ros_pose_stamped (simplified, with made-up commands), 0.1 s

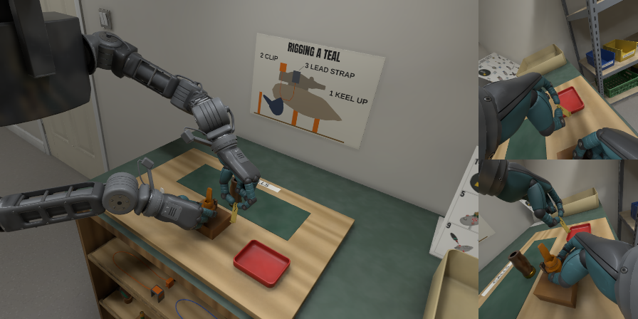R 636 90 68, -1 81 -58, 100 1 0, 14, tips 19 27 124, 18 67 125, 6 45 62, -10 43 56. L 732 88 134, 12 -20 -97, -99 -3 -11, 4, tips 17 -33 107, 20 -59 109, 7 -46 61, -10 -44 54. Camera 1061 -398 614, -48 71 -51, 80 60 7
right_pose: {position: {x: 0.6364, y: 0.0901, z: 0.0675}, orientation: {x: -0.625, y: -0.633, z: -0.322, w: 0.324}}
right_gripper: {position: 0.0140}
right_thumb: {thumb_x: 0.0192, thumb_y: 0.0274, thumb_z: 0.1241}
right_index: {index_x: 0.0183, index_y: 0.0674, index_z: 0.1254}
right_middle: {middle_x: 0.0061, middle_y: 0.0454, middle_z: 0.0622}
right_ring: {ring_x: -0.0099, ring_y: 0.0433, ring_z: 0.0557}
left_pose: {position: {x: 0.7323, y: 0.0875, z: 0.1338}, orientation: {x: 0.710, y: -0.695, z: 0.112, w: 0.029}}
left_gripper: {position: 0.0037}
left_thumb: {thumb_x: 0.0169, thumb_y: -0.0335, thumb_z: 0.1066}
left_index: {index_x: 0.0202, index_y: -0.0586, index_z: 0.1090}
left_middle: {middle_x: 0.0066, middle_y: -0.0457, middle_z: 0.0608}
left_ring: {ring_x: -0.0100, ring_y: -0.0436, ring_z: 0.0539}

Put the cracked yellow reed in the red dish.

right_pose: {position: {x: 0.6355, y: 0.0902, z: 0.0628}, orientation: {x: -0.628, y: -0.632, z: -0.318, w: 0.325}}
right_gripper: {position: 0.0000}
right_thumb: {thumb_x: 0.0220, thumb_y: 0.0616, thumb_z: 0.1100}
right_index: {index_x: 0.0207, index_y: 0.0358, index_z: 0.1120}
right_middle: {middle_x: 0.0062, middle_y: 0.0454, middle_z: 0.0621}
right_ring: {ring_x: -0.0099, ring_y: 0.0433, ring_z: 0.0558}
left_pose: {position: {x: 0.7740, y: 0.0813, z: 0.1241}, orientation: {x: 0.689, y: -0.694, z: 0.199, w: 0.057}}
left_gripper: {position: 0.0000}
left_thumb: {thumb_x: 0.0193, thumb_y: -0.0485, thumb_z: 0.0976}
left_index: {index_x: 0.0214, index_y: -0.0431, index_z: 0.0985}
left_middle: {middle_x: 0.0066, middle_y: -0.0457, middle_z: 0.0616}
left_ring: {ring_x: -0.0100, ring_y: -0.0437, ring_z: 0.0543}
